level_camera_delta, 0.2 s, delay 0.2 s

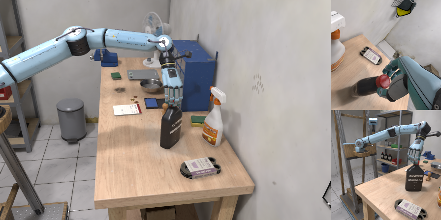R 71 542 1027, 0 100 2, 34 1 -94, 40, tips 15 19 124, 21 74 126, 4 73 125, -12 66 122, -28 69 109. Camera 1649, 3 50 87, 100 -6 0

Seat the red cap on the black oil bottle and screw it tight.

R498497500498420498505t500498500i500502500m500504500r500510500l500509500
